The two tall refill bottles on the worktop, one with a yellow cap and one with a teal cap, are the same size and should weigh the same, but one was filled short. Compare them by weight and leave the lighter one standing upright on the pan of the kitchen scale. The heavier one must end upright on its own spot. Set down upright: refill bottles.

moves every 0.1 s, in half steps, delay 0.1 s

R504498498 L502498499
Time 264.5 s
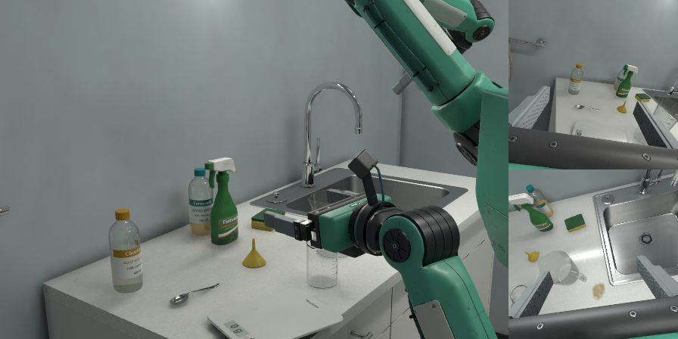C516 R590550621446573541563503578110e549482546 L515569462440507580579492561110e583640374

Re511490486
Re532472468
R504498498e547462459
R505498498e553460458 L505498498
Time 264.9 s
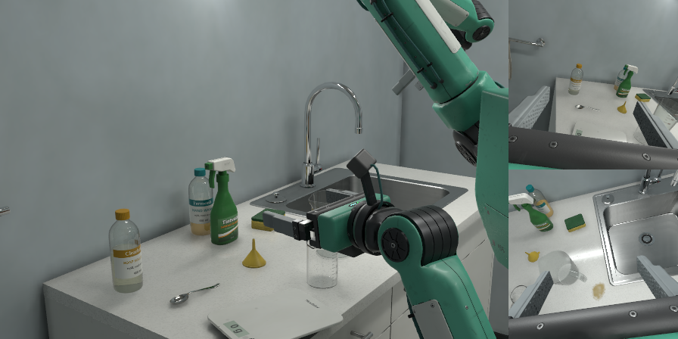C516 R590550621446573541563503578110e556477541 L515569462440507580579492560110e582640374

R504500498500500500494e556462459
R491504495500498500500e535478466
R473508490500496500500e503500472
R448514482500492500500
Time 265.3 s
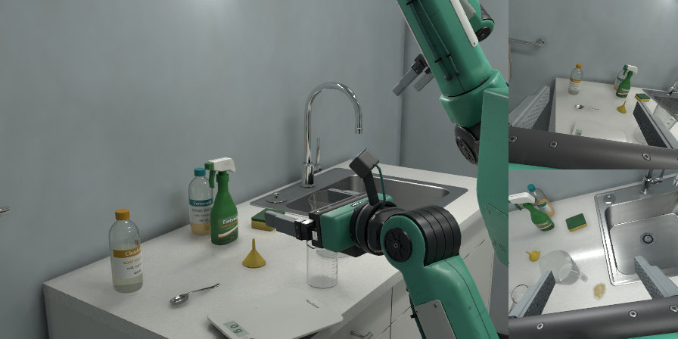C516 R588551620445573540561503579104e564471534 L515569462440507580579492561110e583639374

R424522473500488500500
R411524468501484502500
R407526465501482502500
R406526464501484502500
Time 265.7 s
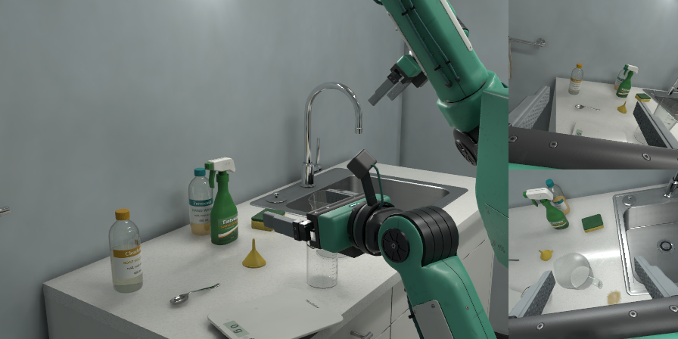C516 R568556613441573534552502585104e555478525 L515569462440507580579492561110e582639374

R406528464501484502500e466536445
R406528464501482502500e472534449
R406526464501482502500e471538452
R405526466501482502500e470540454
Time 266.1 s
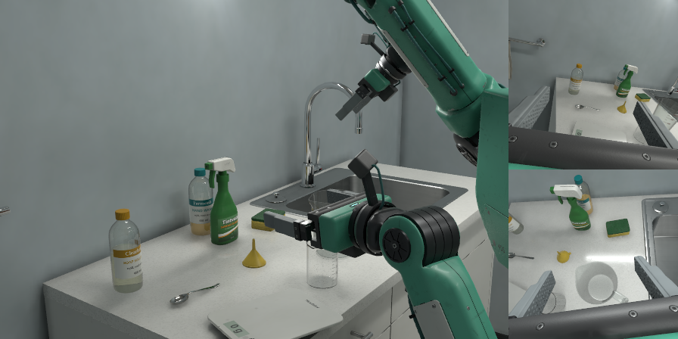C516 R547563605437573527541502591104e548486513 L515569462440507580579492561110e582640374

R405526466501484502500e480534456
R405526464499484503500e489526461
R406526464499482503500e486530465
R407526465501482502500e481536467
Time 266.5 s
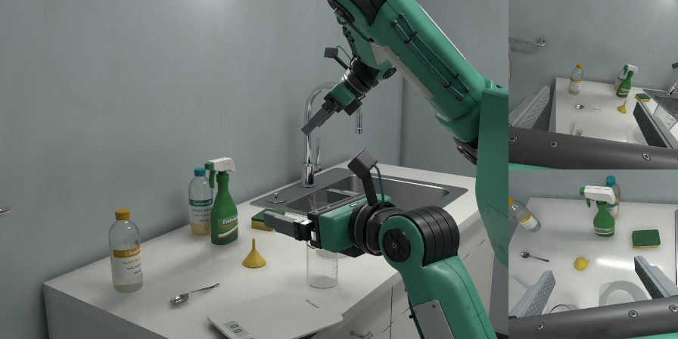C516 R526570597434572519529502596104e544493505 L515569462440507580579492561110e582640374

R405526466501482502500e479538468
R405526464501482502500e480538472
R405526464501484502500e480538476
R405524464501484502500e480536481
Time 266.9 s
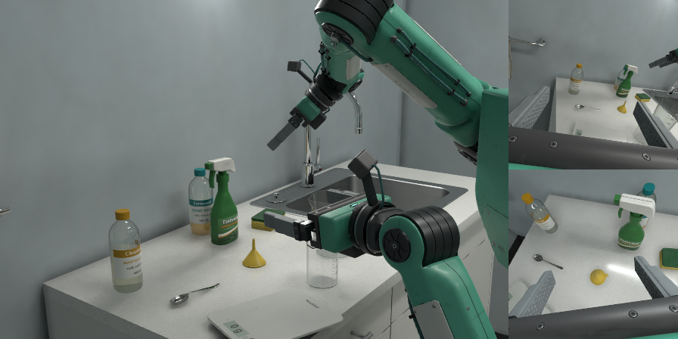C516 R504576589431572511517502599104e540501498 L515569462440507580579492561110e582640374

R407526465501484502500e480536485
R407528465501482502500e484528494
R405526466501482502500e492506510
R408524467501484502500e489506514
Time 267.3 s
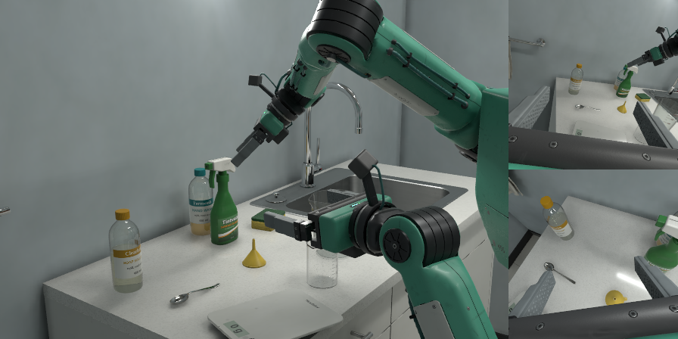C516 R483583581430572502504501600104e537506497 L515569462440507580579492561110e582640374

R408524467501484502500e480522509
R407528465501484502500e475536507
R407526465501484502500e474538510
R407526465501482502500e473538512
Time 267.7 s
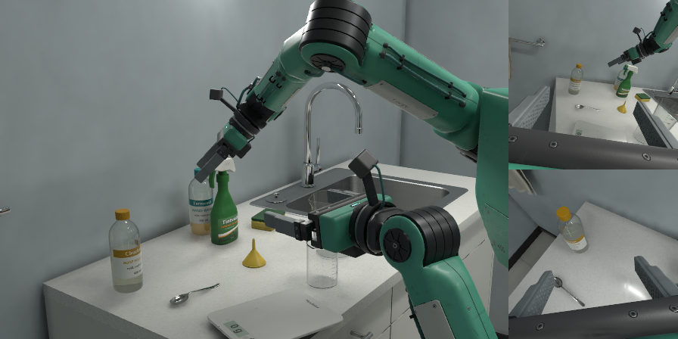C516 R462589573430571494492501600104e532512499 L515569462440507580579492561110e583640374

R408526467501484502500e471538518
R408526467501484502500e471540522
R410526466501484502500e471542524
R421524472503486501500
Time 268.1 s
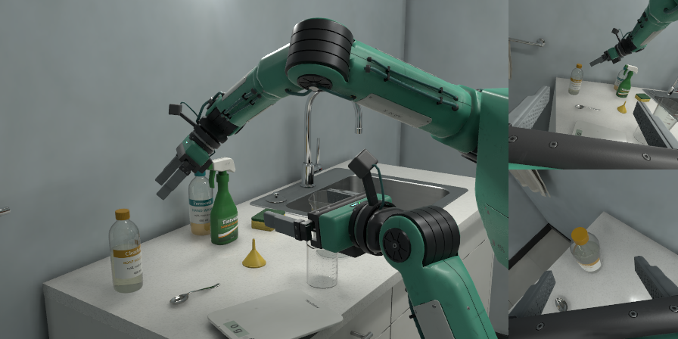C516 R441595565431571485479501598104e526520503 L515569462440507580579492561110e583640374

R440516479500488500500
R464508488500492500500
R488500497
R502496499501500502500
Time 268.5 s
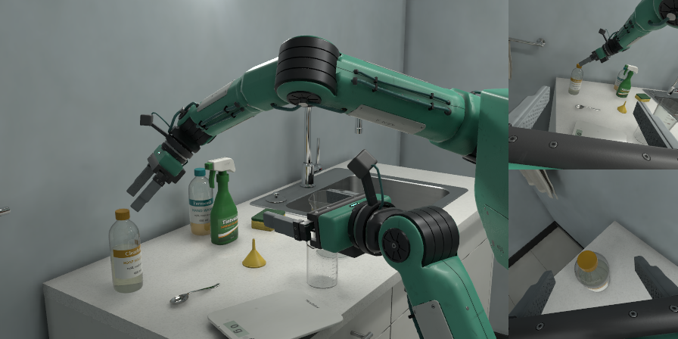C516 R431598562432571481474500596104e523525506 L515569462440507580579492561110e582640374

hold
hold
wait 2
R503496503
hold
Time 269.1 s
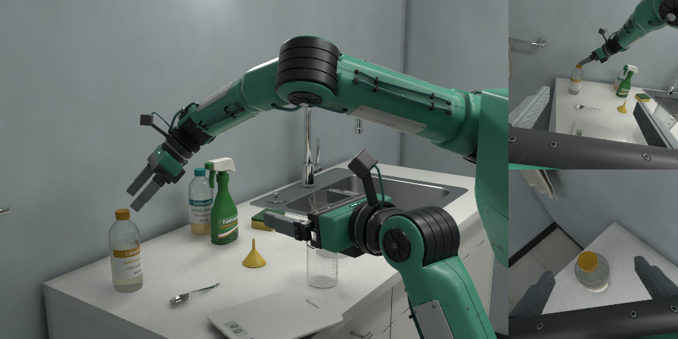C516 R431598562432571481474500596104e524525506 L515569462440507580579492560110e582640374

hold
hold
R502516495
R500538487
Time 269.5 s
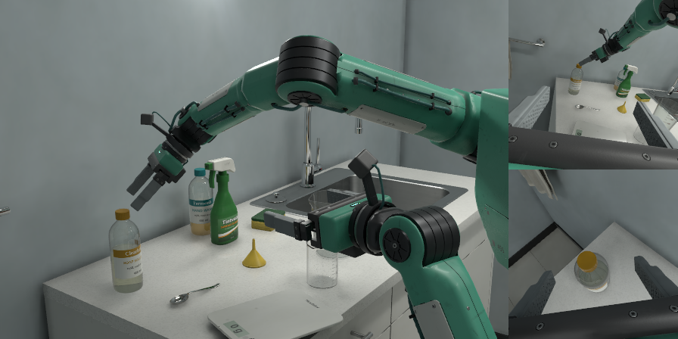C516 R432599561432571481474500596104e523525506 L515569462440507580579492560110e582640374

R491560484
R481574487e481548511
R475578489e480550518
R476572491
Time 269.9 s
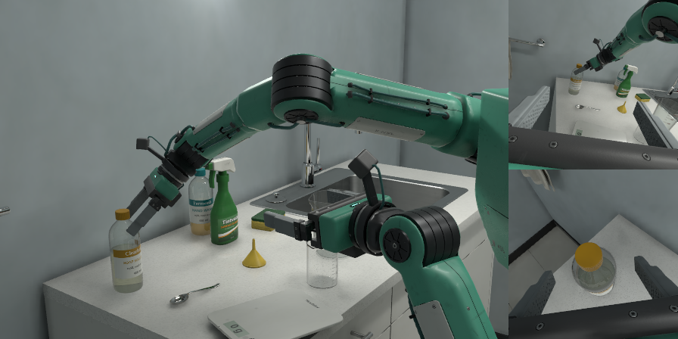C516 R427615558432571481474500596104e520534507 L515569462440507580579492561110e583640374

R482552495
R489534496
R497514499
R502502499
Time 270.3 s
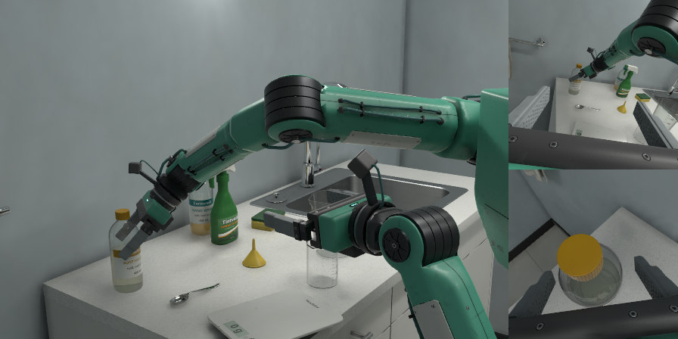C516 R424624557432571481474500597104e518541509 L515569462440507580579492560110e583640374

R502496499
R502498499500500500460
R502498499500500500460
R503498501500500500460
R503496501500500500476
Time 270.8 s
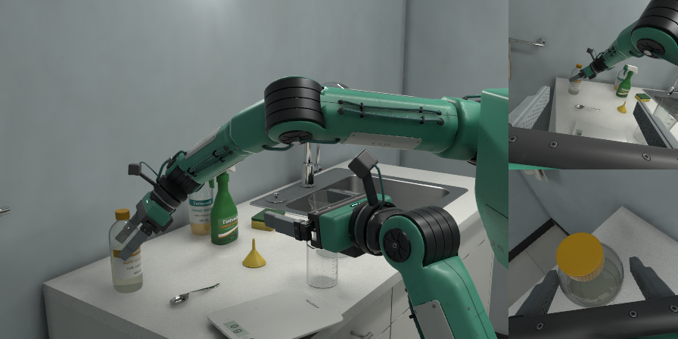C516 R424624557432571481474500597064e518541509 L515569462440507580579492560110e583640374

hold
hold
R503494501
R504482500
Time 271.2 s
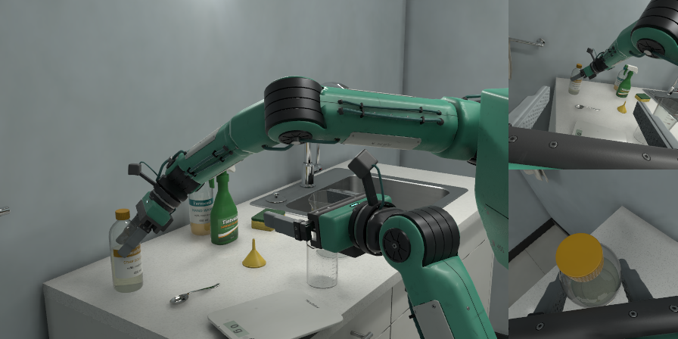C516 R424624557432571481474500597061e518541509 L515569462440507580579492560110e583640374

R507464501
R509450500
R512446501
R509464500
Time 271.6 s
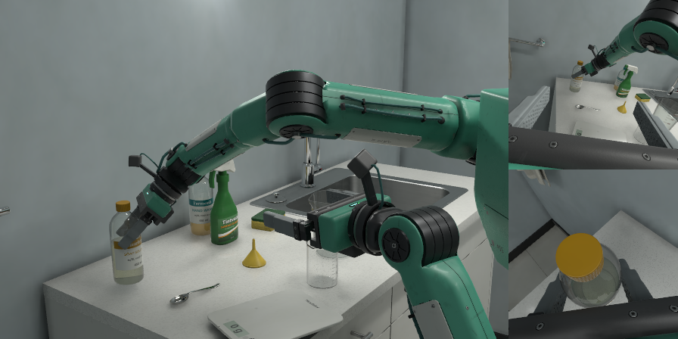C516 R425617558432571481474500597061e520536507 L515569462440507580579492560110e583640374

R504486500
hold
hold
R517494494501494502500e501494502
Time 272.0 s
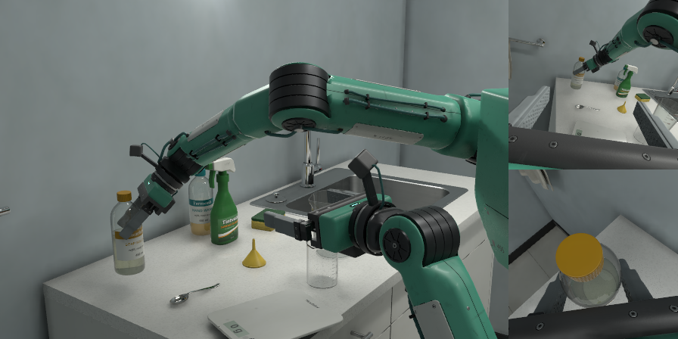C516 R426614558432571481474500597061e520535506 L515569462440507580579492560110e583640374

R536492483501490502500e506486493
R562490472498482501500e511482482
R583492460498476501500e514480474
R594490455500472500500e519476469
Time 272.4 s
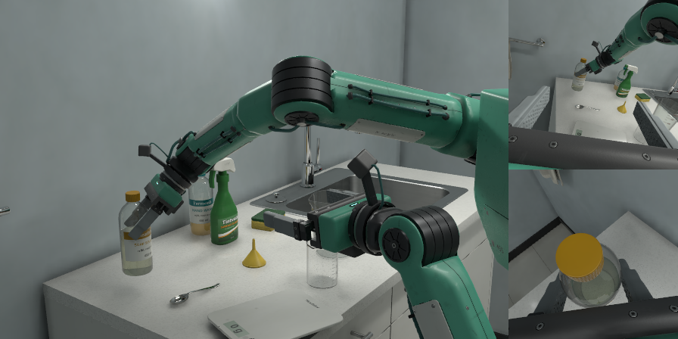C516 R435613553434571474464500593061e523530502 L515569462440507580579492560110e582640374

R599492452500470500500e519478469
R602492453500468500500e520480471
R602490453500468500500e520482471
R604490453498468501500e520484471
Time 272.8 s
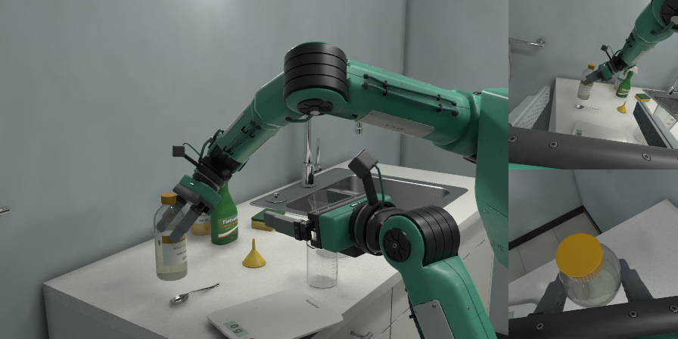C516 R460612542442571459441499581061e528525495 L515569462440507580579492560110e583640374

R604492453497468499500e519470485
R604492453499468498500e523454498
R605492454500470500500e526436514
R605492454498470501500e527430525
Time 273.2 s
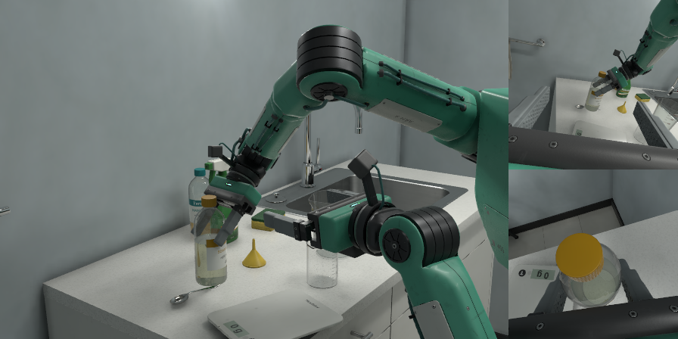C516 R479611533452571448426500567061e534515493 L515569462440507580579492560110e582640374

R605492454498468501500e526434528
R599500457500470500500e521452521
R587508460499472498500e512480503
R562524467499480498500e498510495
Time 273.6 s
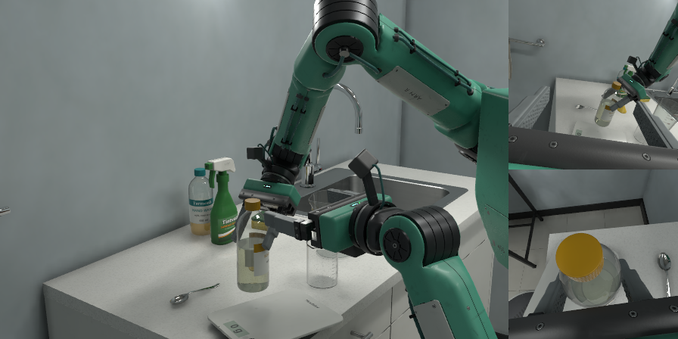C516 R501611523465571439413499549061e538504496 L515569462440507580579492560110e583640374

R536538477500488500500e485526496
R517536488e481528502
R507526497e484524503
R504516500e488516503
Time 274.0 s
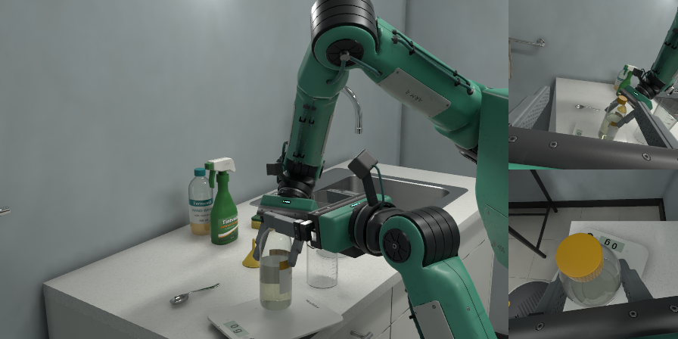C516 R507618519470571436409500542061e535509496 L515569462440507580579492560110e582640374

R504508500500500500519e493510503
R503502501e495504504
R502502499
hold
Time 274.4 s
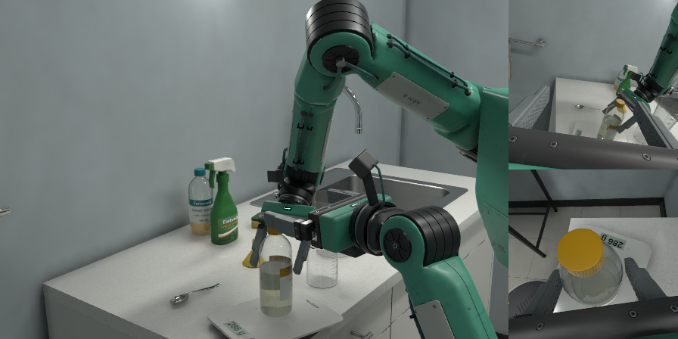C516 R508620518470571436409500542080e534510496 L515569462440507580579492560110e583639374

hold
hold
hold
hold
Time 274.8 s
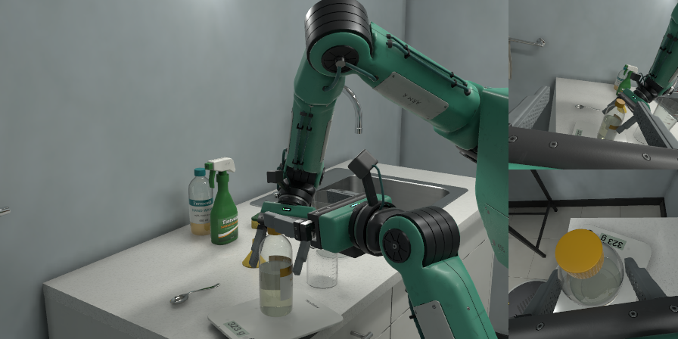C516 R508620518470571436409500542080e534510496 L515569462440507580579492560110e583639374

hold
hold
R503498501500500500477
hold
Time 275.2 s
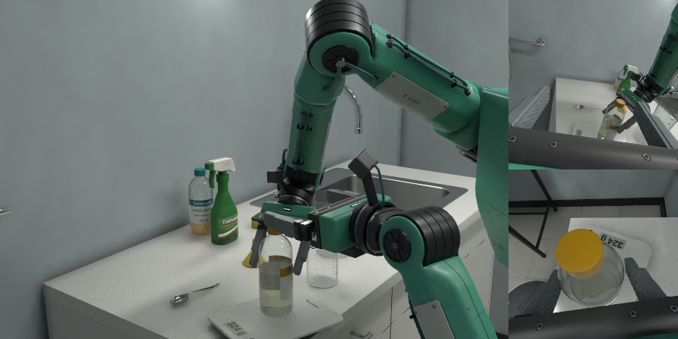C516 R508620518470571436409500542080e535510496 L515569462440507580579492560110e583639374

hold
hold
hold
hold
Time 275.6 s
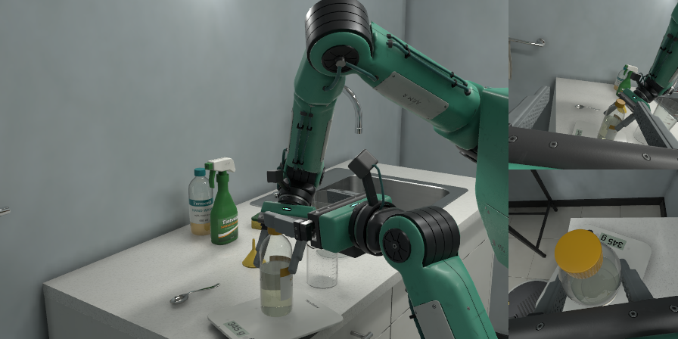C516 R508620518470571436409500542061e535510496 L515569462440507580579492560110e583639374

R501490502
R503476501
R503460501e521468503
R503448501e531446519
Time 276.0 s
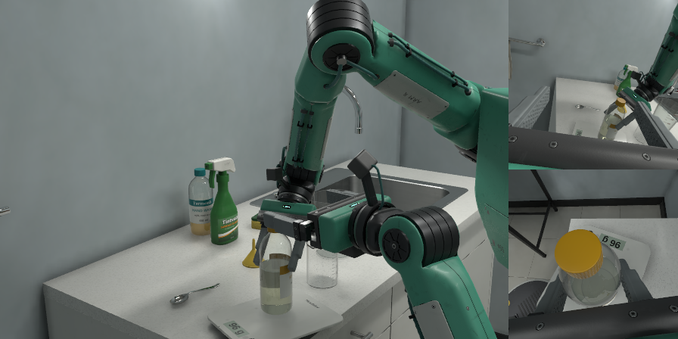C516 R508617518471571436409500542061e537506496 L515569462440507580579492560110e583640374

R503454501e527450521
R503474501
hold
hold
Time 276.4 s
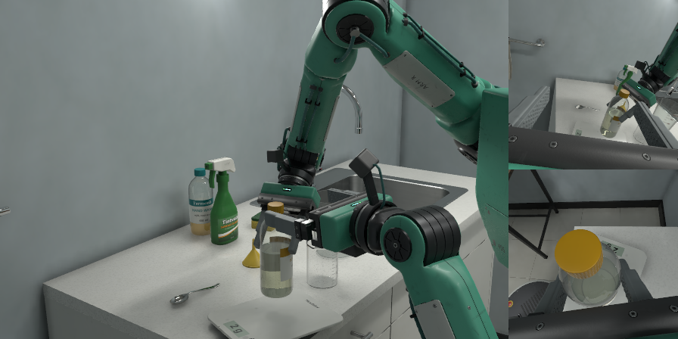C516 R508610518470571436409500542061e541500498 L515569462440507580579492560110e583639374

hold
R489498509498504501500
R471498518498510501500
R443500530500518500500
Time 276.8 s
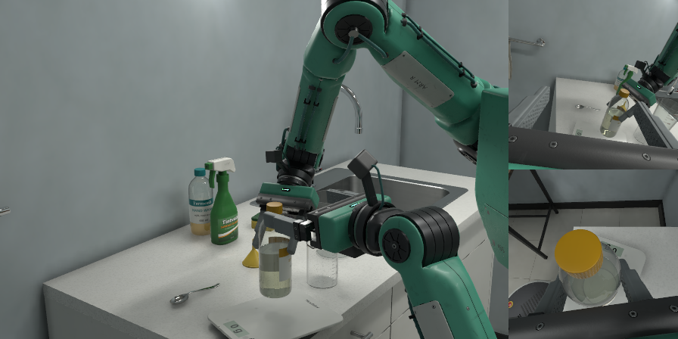C516 R506610519469571436410500544061e540500500 L515569462440507580579492560110e583639374

R422502540500524500500
R408502544500528500500e478516528
R403502549500530500500e478516528
R404502550501530502500e476520524
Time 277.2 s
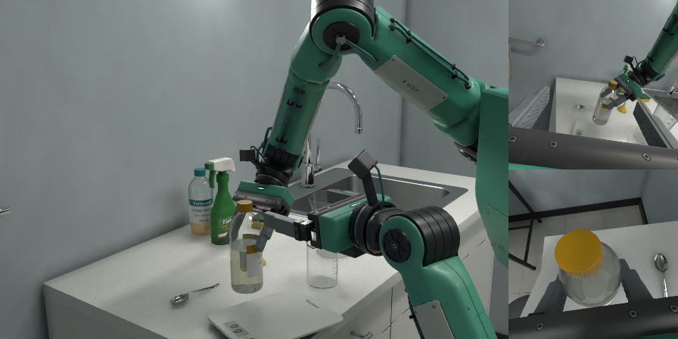C516 R487611528458571443420501560061e535504505 L515569462440507580579492561110e582640374

R402500551501532502500e475524522
R402502549500532500500e475526522
R402502549500532500500e475528522
R402500551501532502500e473544504
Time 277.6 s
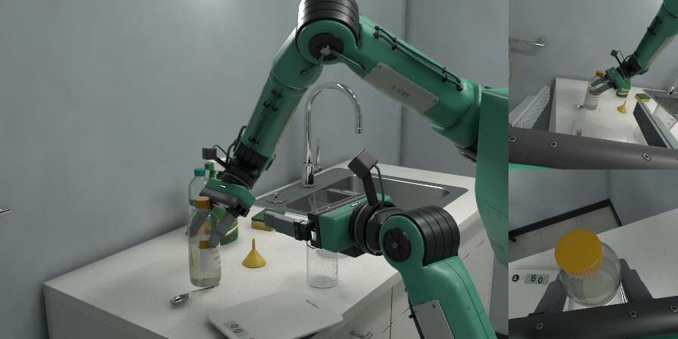C516 R465613539446571454436501577061e530509510 L515569462440507580579492561110e583640374

R404500550503532501500e471556494
R403502549503532501500
R403502549501532502500e472558506
R409508546500530500500e471568504
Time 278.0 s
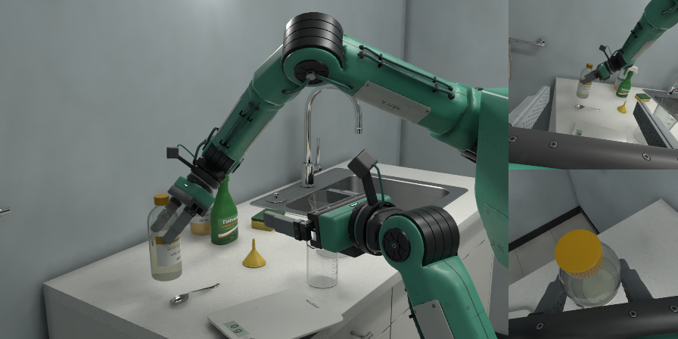C516 R443614550437571469456500590061e524520510 L515569462440507580579492561110e583640374

R417516540500526500500e472568511
R438528528501518502500e474574505
R465538514501510502500e480568500
R484534503501506502500
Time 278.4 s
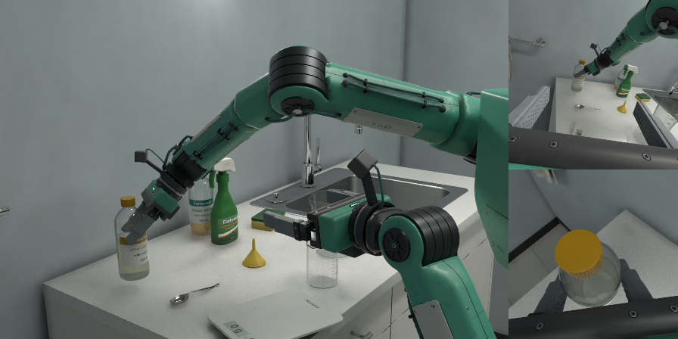C516 R426620557432571480472501596061e519535511 L515569462440507580579492561110e582640374

R496522500
R502510499
R502506499500500500540
R502504499500500500540
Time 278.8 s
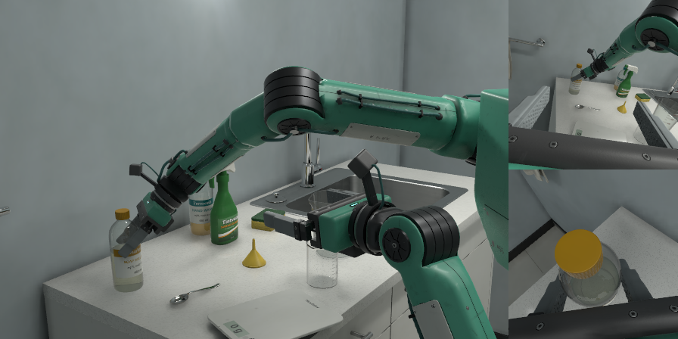C516 R424624558431570481474500596061e518538512 L515569462440507580579492560110e582640374

R502502499500500500533
hold
hold
hold
